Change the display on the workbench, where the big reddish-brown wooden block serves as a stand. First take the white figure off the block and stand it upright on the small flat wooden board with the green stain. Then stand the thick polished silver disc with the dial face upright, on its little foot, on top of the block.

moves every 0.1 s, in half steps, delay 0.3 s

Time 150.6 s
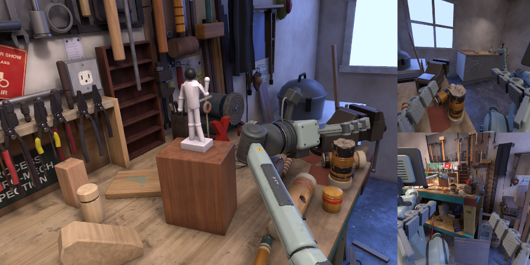C522 R746566388404507527528522593116e799642344 L576561398589507545545469416116e536577289

hold
L493490493492494503500
L482474481481484511495
L470464472467470519500
L460464472458458523492
L454466474453452524500
L448464473455448523497e587406467
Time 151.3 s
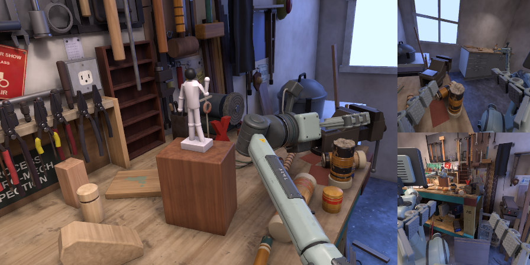C522 R746566388404507527528522593116e799642344 L573558395584517551553463424116e539573285

L443464472459444522500e565440477
L434462471462442523497e547460486
L429460470466440522500e538464497
L426456470471436521497e532466504
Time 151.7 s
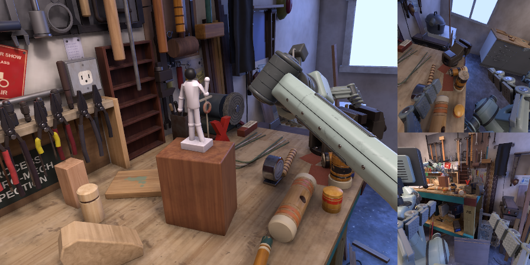C522 R746566388404507527528522593116e799642344 L562550389555550566582456465105e557550275

L422454467474434522500e527468513
L418454468479434522497e520470520
L413452469482434523500e514472527
L409450470486432525496e509474533
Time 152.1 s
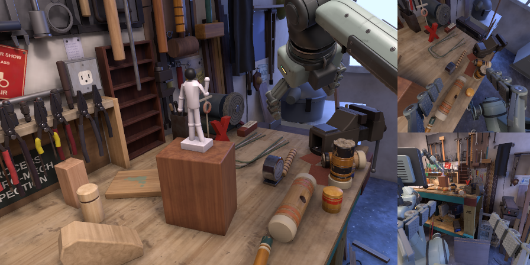C522 R746566388404507527528522593116e799642344 L547540382512573567593468518099e566542274

L406456472492436526500e500480534
L404466476494440526496e493488535
L406486486496450522500e478502531
L414514501500464517500e463516524
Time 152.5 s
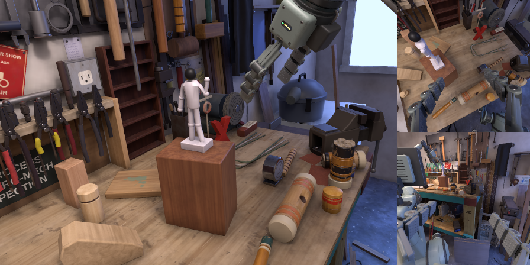C522 R746566388404507527528522593116e798642344 L527529375467579552575489565091e570535280

L430534509501478512500e455528516
L452540515e452536512
L475530513e465528510
L490514507500500500497e485512503
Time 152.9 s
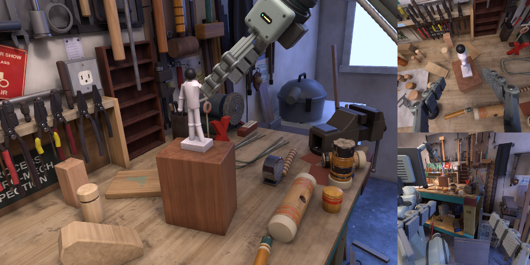C522 R746566388404507527528522593116e798642344 L510527372443573536552499585088e566535287

hold
hold
hold
hold
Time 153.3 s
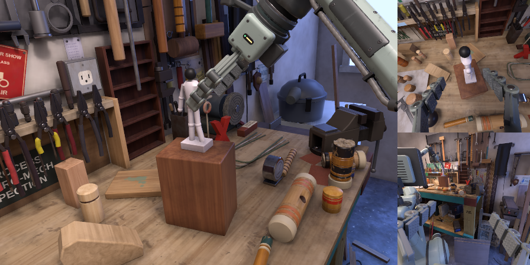C522 R746566388404507527528522593116e799642344 L503533375439572534549500587088e559540289

hold
L493502517500502500491
L484508536500504500476
L477522536
L472530523500500500488
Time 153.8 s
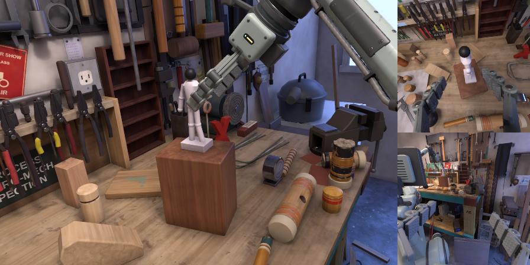C522 R746566388404507527528522593116e798642344 L503533375439572534549500587085e559540288

L475530513
L481524511
L490512507
hold
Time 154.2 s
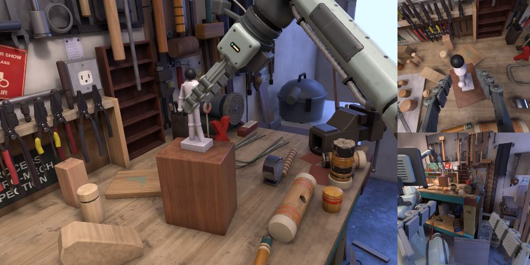C522 R746566388404507527528522593116e798642344 L499537381440572535550500587056e556541293

hold
L500500500500502500460
L500500500500502500460
L499500498500500500460
hold
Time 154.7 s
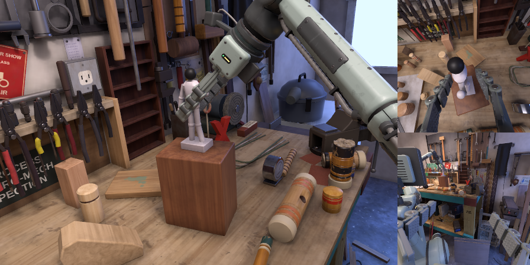C522 R746566388404507527528522593116e798642344 L496540383440572535550500587056e555542293

L500498500500500500460
L500498500500500500466
L500500500
hold
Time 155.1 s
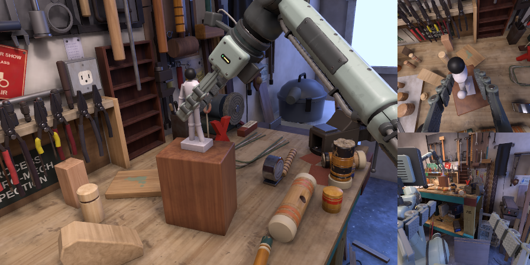C522 R746566388404507527528522593116e798642344 L496540383440572535551500586043e555542293

hold
hold
hold
hold
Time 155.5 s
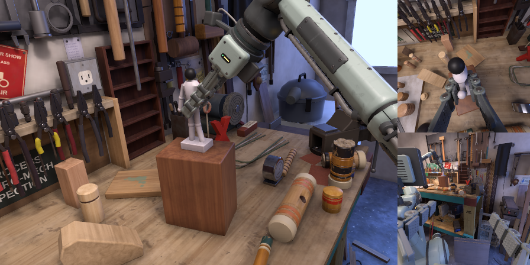C522 R746566388404507527528522593116e798642344 L496540383440572535551500586017e555542293

L493478507
L480458517
L460460537
L442478552
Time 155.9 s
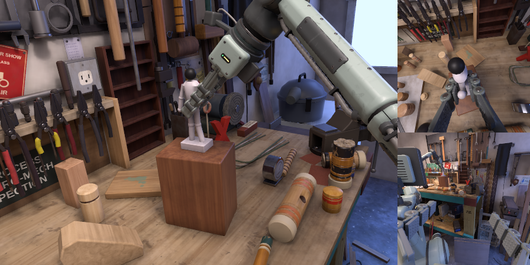C522 R746566388404507527528522593116e798642344 L496540383440572535551500586016e555542293

L429498562
L425508564
L429522562
L432538559
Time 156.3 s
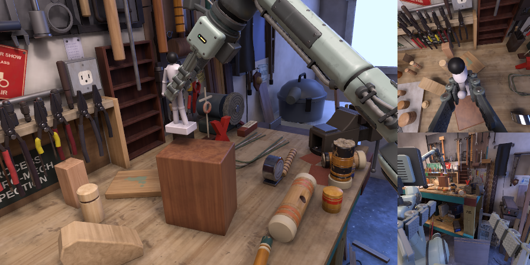C522 R746566388404507528528522593116e798642344 L486533391441573535551500586016e556537307

L435552554
L439562549
L444570545
L449574542
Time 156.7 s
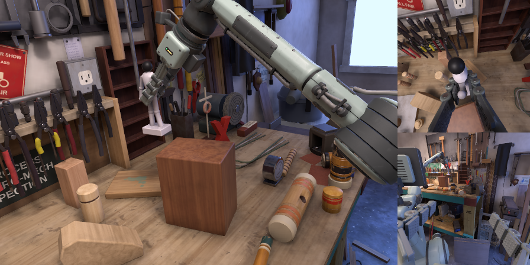C522 R746566388404507528528522593116e798642344 L470539405441573535551500586016e555539327

L455574537
L463574531
L474570522
L483564515
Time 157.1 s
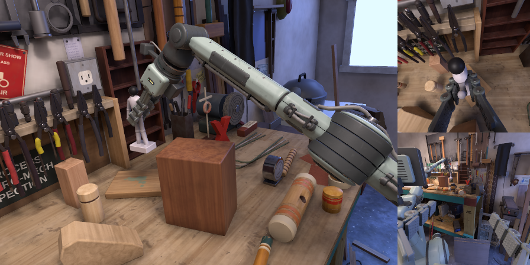C522 R746566388404507528528522593116e798642344 L460552413440572535551500586016e551547340

L493552507
L500542503
L502524499
hold
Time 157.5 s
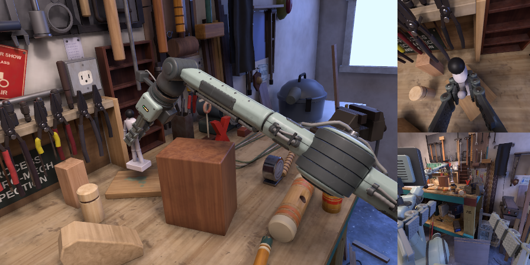C522 R746566388404507527528522593116e798642344 L453568419440572535550500586016e547553341

hold
L500500500
hold
L500504500e496508498
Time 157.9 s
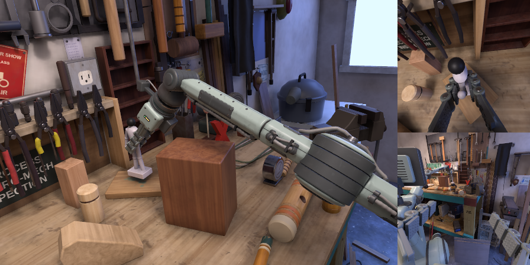C522 R746566388404507527528522593116e798642344 L453574419440572535551500586016e545554338

L500508500e494508495
L500512500
L500510500
L500510500
L500510500
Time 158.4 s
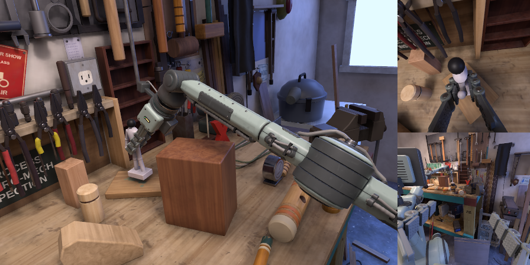C522 R746566388404507527528522593116e799642344 L453575419440572535550500586016e545555337

L500510500
L500510500
L500512500
L500516500
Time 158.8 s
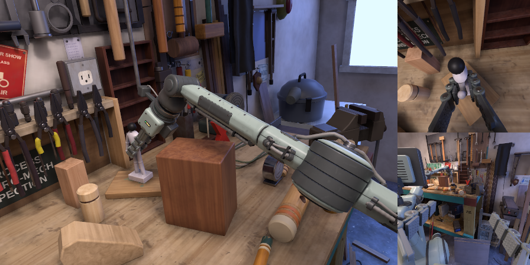C522 R746566388404507527528522593116e799642344 L453577419440572535551500586016e544555336

L500500500
hold
L498500501
hold
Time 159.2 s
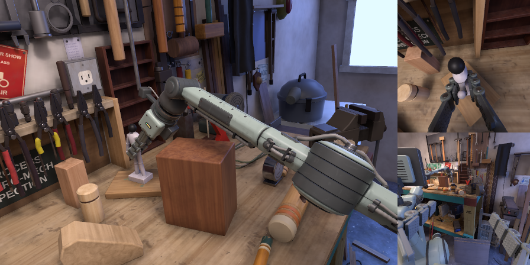C522 R746566388404507527528522593116e799642344 L453578419439571536551500586016e544555335

hold
hold
L500502500500500500533
hold
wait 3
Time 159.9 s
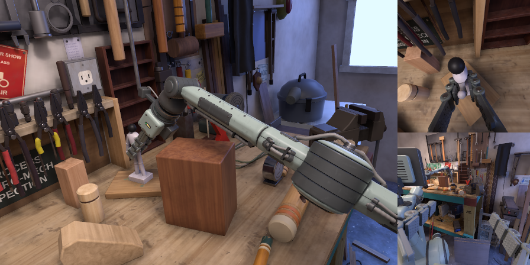C522 R746566388404507527528522593116e799642344 L453578419440572535551500586016e544555335

hold
hold
hold
L506492495500500500504
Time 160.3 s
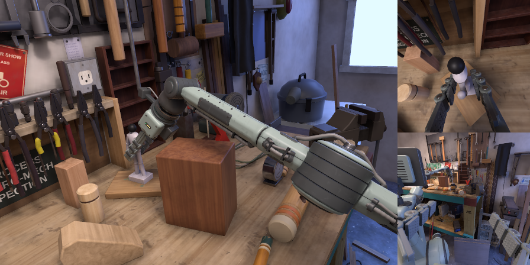C522 R746566388404507527528522593116e799642344 L453578419440572535551500586039e544555335

L521472488
L539450479500500500509
L554436473
L568438478498500497504
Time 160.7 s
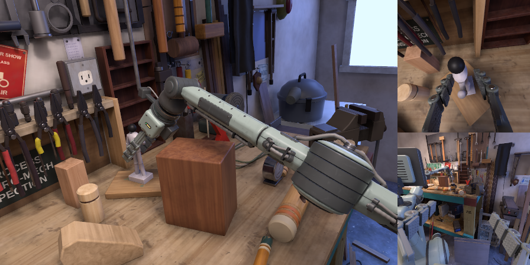C522 R746566388404507527528522593116e799642344 L454578419440572535551500586049e544555335

L583458499495502494500
L596478520493504490503
L601492530492506489500
L604498531492506489505
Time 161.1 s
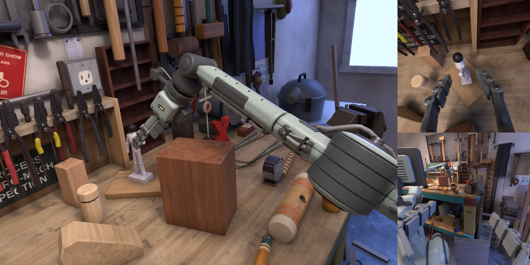C522 R746566388404507527528522593116e799642344 L465565414441572535551500586062e547548326

L605504525491506487500e516482505
L603510517491508487505e513486498
L604516507492508486500
L605518495492506486506
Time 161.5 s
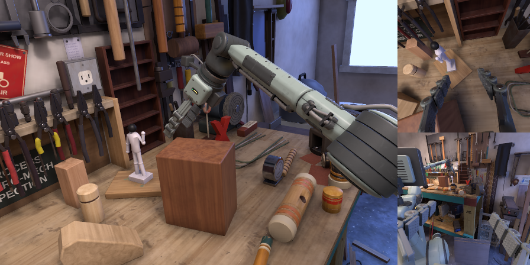C522 R746566388404507527528522593116e799642344 L487562419447578533554501584070e552541325

L605522485491506487500e502496479
L602526481491506487506e488510477
L598528476492506486500e488510477
L593528472492506486505
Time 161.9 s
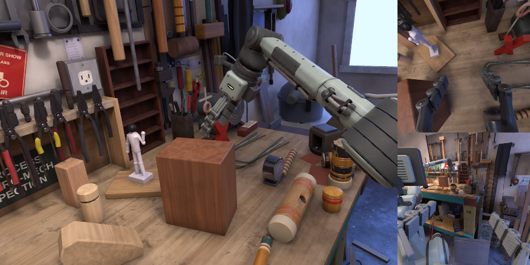C522 R746566388404507527528522593116e799642344 L510565421456585530558501582080e555538323

L588526471492506489500
L578524475493506490504
L565520480493504490500
L547514486494504492500
